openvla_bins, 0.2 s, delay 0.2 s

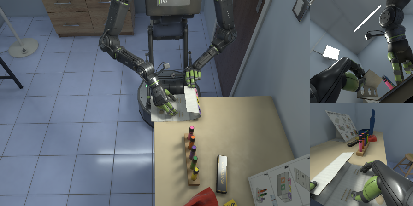R 94 13 1157, 63 49 60, 1 77 -64, 68, tips 20 10 125, 24 91 126, 8 94 125, -10 40 65, -21 39 59. L 180 -80 1158, 2 81 -59, 13 58 80, 0, tips 17 -41 123, 24 -55 125, 6 -50 123, -10 -43 55, -22 -42 50. Base. Camera 967, -3 -58 -81

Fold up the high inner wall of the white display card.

128 128 128 128 128 128 194 128 128 128 128 128 128 128 128 128 128 128 128 128 128 128 122 130 131 128 166 99 1 128 128 128 128 128 128 128 128 128 128 128 128 128 128 128 128 128 128
